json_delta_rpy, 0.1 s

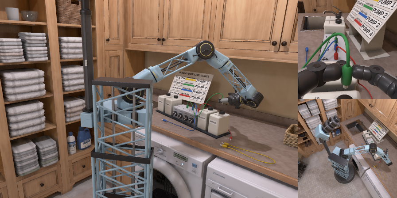R 505 -592 1230, 76 61 -25, 63 -78 2, 11, tips 0 -19 157, 30 95 176, 0 15 159, -30 94 177. Base. Camera -1172 -322 1669, 95 16 -27, 18 -98 2

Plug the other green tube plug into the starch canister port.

{"arm": {"position": {"x": 0.6, "y": -1.2, "z": -5.2}, "rotation": {"roll": 0.8, "pitch": -0.4, "yaw": 0.2}, "grip": 0.00}}
